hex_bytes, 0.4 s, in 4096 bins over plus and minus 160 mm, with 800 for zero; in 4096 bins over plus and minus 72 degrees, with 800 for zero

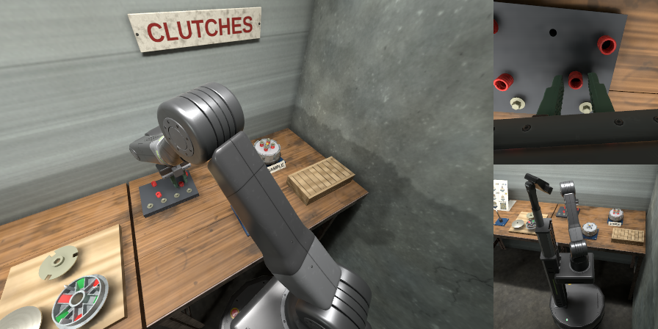R -271 583 481, 0 100 0, 78 0 62, 30. Base. Head 50 45. Camera 1476, 0 71 71, 100 0 0

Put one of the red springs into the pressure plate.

800800800800800800FEF800800800800800
